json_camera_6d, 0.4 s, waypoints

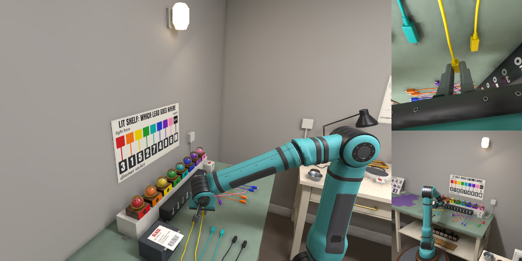R 33 380 940, 5 69 72, -99 -3 10, 12. Camera 681, 1 -96 -29
{"arm": {"position": [0.033, 0.380, 0.940], "rotation": [-0.095, 0.719, -0.688, -0.994, -0.033, 0.102], "gripper": 0.012}}

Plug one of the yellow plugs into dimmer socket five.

{"arm": {"position": [0.036, 0.341, 1.005], "rotation": [0.420, 0.691, -0.588, -0.874, 0.135, -0.466], "gripper": 0.000}}
